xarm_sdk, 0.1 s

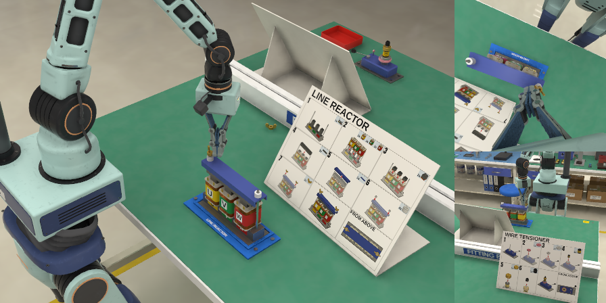R 366 -113 186, 0 0 -100, -60 80 0, 0. Base. Camera -452 -1120 1165, 51 61 -61, 77 -64 0
arm.set_servo_cartesian([366.4, -113.4, 185.9, 179.8, -0.2, -143.3])
arm.set_gripper_position(0)
base.move(0.0, 0.0, 0.0)

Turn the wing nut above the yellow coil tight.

arm.set_servo_cartesian([344.3, -111.8, 185.9, 179.8, -0.2, -137.8])
arm.set_gripper_position(2)
base.move(-0.1, 0.0, 0.0)
